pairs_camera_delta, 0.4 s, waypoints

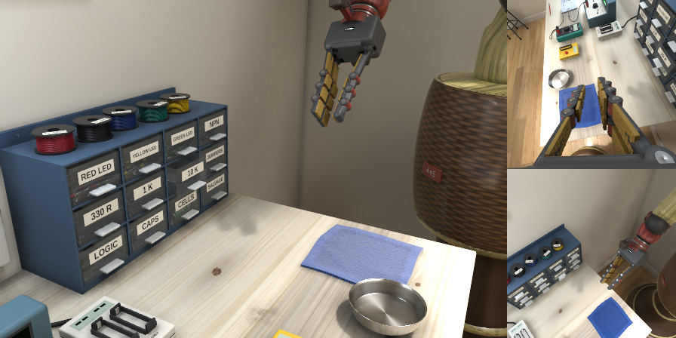R 128 -98 750, -34 87 -35, -79 -6 61, 22. Camera 404, 1 -93 -36

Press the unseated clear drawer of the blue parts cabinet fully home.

position x=-44 y=+26 z=-6 rotation rx=+10.0 ry=+14.5 rz=-0.8 grip=-22
